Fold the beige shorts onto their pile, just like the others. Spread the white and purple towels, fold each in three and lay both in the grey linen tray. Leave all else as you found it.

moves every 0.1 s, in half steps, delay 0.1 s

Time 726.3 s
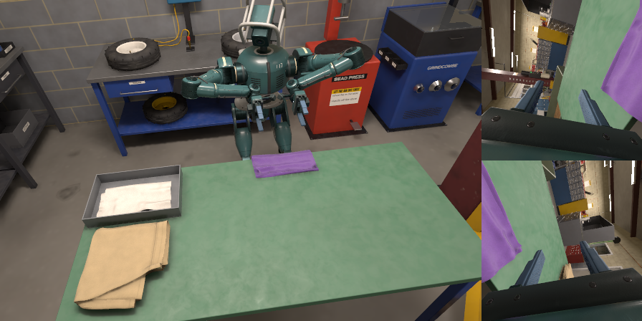C543 R509699521512519403502402482061e432668555 L559699528512519402498598519062e621657586

R501484510480500498500e533444507 L498482508480500498500e482494490
R501486510485500498500e544426515 L496486507483500498500e466468495
R501486507485500498500e544428520 L499486506485500498500e454446504
R498492504e530458512 L500490504490498497500e465460506
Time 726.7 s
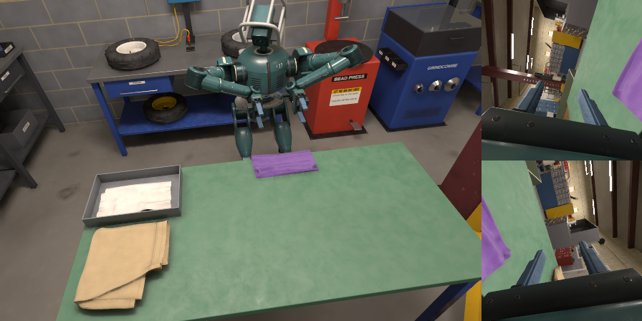C543 R509695523513504401501400496061e439657556 L559695529512504401500600504062e617654585

Re511486504 Le486486501
R500500500
hold
hold
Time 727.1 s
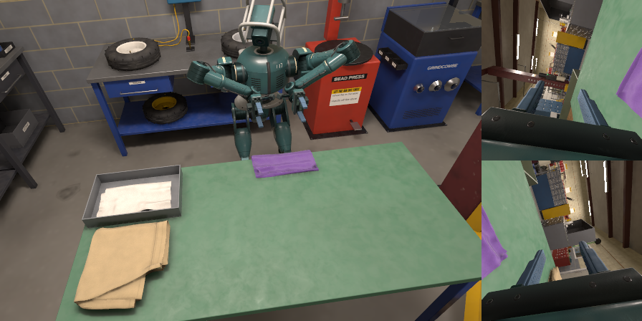C543 R509694523513502401501400499061e443652558 L559694530513501401501600502062e612649585

B491500500
B476501500
B464501500
B462501500
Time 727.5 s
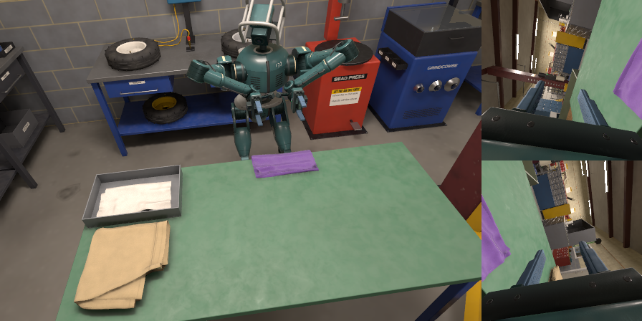C543 R508695529513502401501400498061e442652563 L558695536513502401501600502062e612649590

B470501500
hold
hold
hold
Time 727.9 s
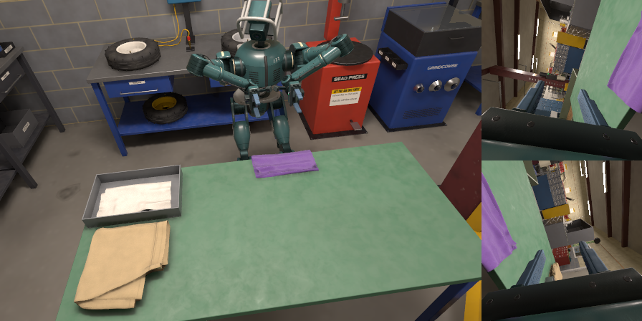C543 R506694541513501401501400499061e440652575 L557694547513501401501600501062e610649602

hold
hold
hold
hold
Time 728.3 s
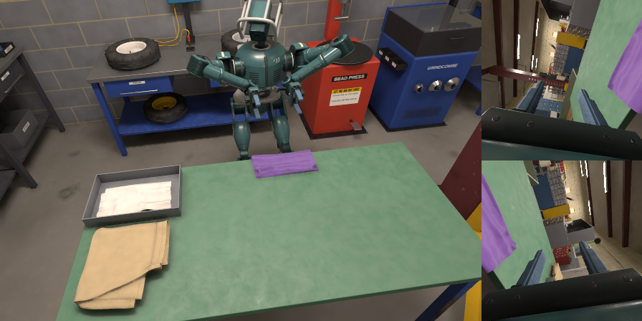C543 R507694539513502401501400498061e440652574 L557694546513502401501600502062e610649601

R500502500 L500502500
R500510500e500510500 L500510500e500510500
R500520500e500520500 L500520500e500520500
R500530500e499530502 L500530500e502530501
